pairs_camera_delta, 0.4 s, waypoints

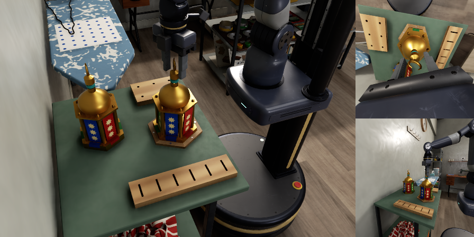R -9 -132 804, 1 74 68, 71 47 -52, 48. Base. Camera 683, 0 -73 -68

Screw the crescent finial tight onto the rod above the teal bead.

position x=+11 y=-50 z=-36 rotation rx=-0.1 ry=+0.0 rz=+0.1 grip=+22 | base forward=+0 left=+0 turn_left=+0.0
